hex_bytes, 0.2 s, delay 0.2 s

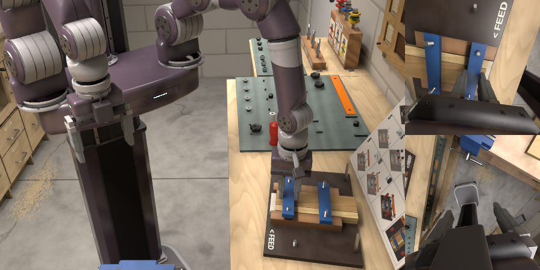R -218 468 699, 0 100 0, -85 0 -53, 94. L 188 710 815, 1 100 0, -98 1 20, 27. Base. Camera 1630, -2 54 84, 100 4 0

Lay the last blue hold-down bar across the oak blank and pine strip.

800800800800800800000802800812800800800D10800800800
